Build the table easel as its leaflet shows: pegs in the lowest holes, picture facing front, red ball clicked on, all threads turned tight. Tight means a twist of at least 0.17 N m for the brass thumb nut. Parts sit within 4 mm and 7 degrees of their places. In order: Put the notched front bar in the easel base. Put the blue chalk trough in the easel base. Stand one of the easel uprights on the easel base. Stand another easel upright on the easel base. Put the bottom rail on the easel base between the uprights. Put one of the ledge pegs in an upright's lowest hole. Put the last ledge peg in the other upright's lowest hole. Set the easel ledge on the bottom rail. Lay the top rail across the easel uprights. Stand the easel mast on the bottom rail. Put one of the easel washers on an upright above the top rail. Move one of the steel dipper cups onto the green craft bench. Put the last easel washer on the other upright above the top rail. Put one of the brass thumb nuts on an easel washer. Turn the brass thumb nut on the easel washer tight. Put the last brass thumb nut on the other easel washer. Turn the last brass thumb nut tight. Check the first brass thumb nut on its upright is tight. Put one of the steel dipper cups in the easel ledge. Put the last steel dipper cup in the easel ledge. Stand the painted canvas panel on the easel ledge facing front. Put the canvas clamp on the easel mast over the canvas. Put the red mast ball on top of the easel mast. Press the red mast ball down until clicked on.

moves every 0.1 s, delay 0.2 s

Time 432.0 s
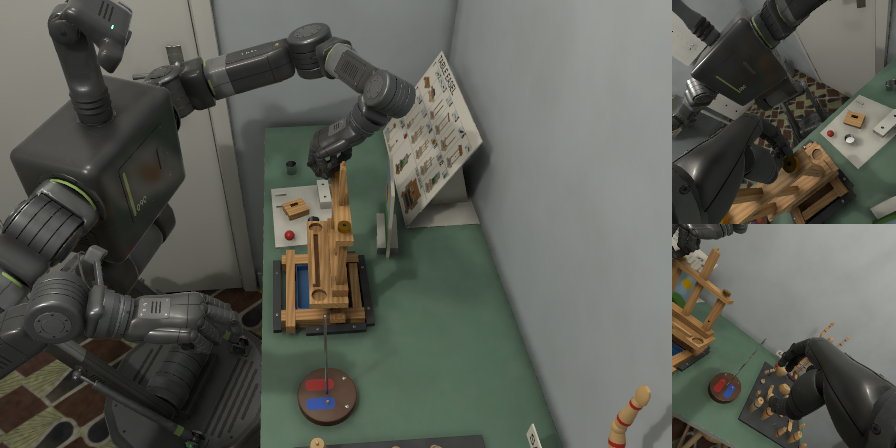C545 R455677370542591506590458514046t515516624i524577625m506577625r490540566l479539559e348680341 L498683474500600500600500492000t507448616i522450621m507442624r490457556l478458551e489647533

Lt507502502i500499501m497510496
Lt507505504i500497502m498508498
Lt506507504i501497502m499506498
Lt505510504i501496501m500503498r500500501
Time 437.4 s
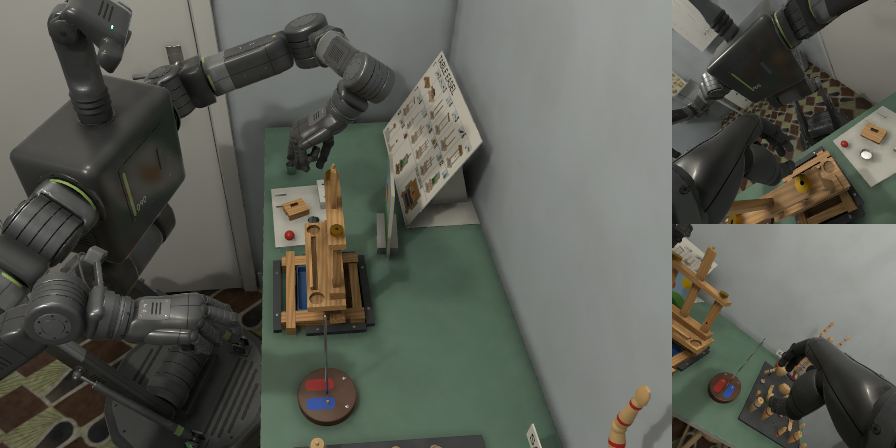C545 R455677370542591506590458514046t515516624i524577625m506577625r490540566l479539559e348680341 L489676472500600500600500509012t515467625i524440626m507440625r490459566l479461560e487644539

L504500501500481500500
L505500502499481500500t500502500i500497500m500498500
L505500502499481500500
L505500502500480500500t500502500i500497500m500498500e493497517
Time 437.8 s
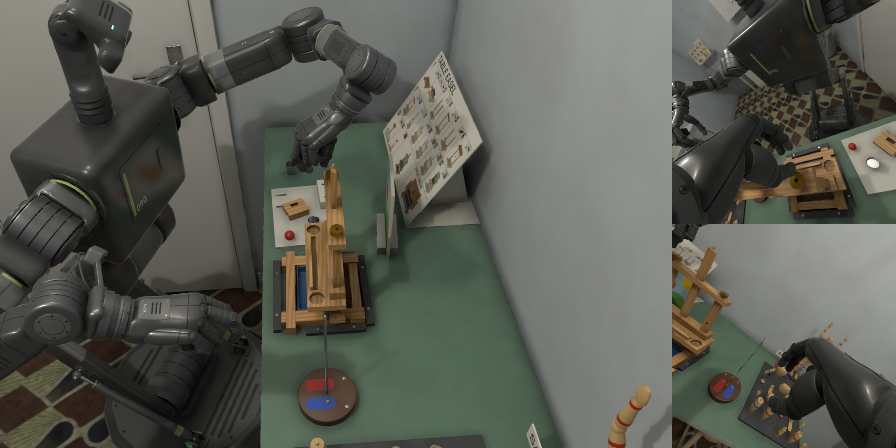C545 R455677370542591506590458514046t515516624i524577625m506577625r490540566l479539559e348681341 L491676472500600500594500535017t515469625i524438626m507437625r490459566l479461560e485644545

L504500502500481500500
L504499502500481500500t501503500i500498500m500497500
L504500502499481500500
L505500501499480500500t500503500i500498500m500498500
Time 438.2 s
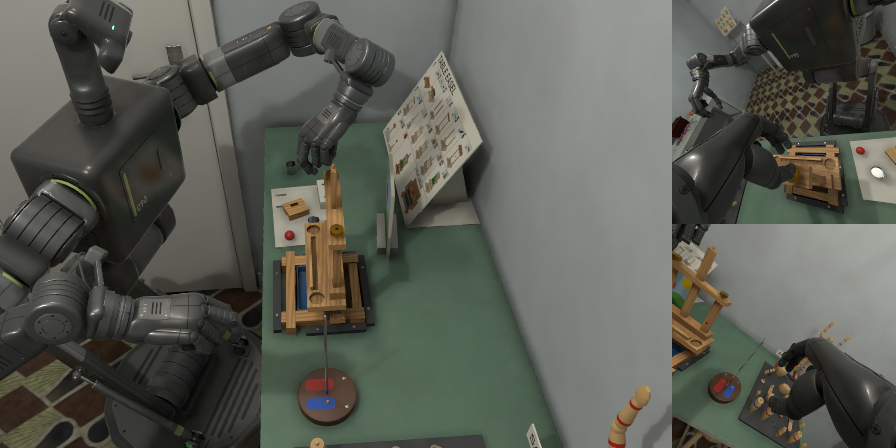C545 R455677370542591506590458514046t515516624i524577625m506577625r490540566l479539559e348681341 L492676473500600500581500558022t514471625i524434626m507435625r490459566l479461560e483643551

L505499502500481500500
L504499502500481500500t500502500i500498500m500498500e491495515
L504500501500481500500
L504500501500480500500t500502500i500497500m500497500
